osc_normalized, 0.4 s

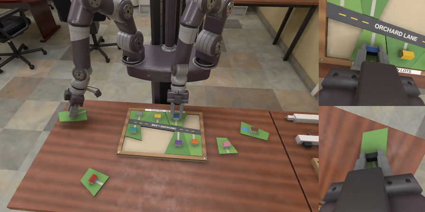R 359 -435 69, 23 -41 -88, -87 -50 0, 28. L 320 54 39, 43 0 -91, 0 -100 0, 28. Base. Camera 912 24 725, -69 -6 -73, -8 100 -1

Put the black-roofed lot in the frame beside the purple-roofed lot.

[0.000, 0.000, 0.000, 0.000, 0.000, 0.000, 1.00, -0.002, -0.006, -0.003, 0.000, 0.000, 0.000, 0.62, 0.000, 0.000, 0.000]
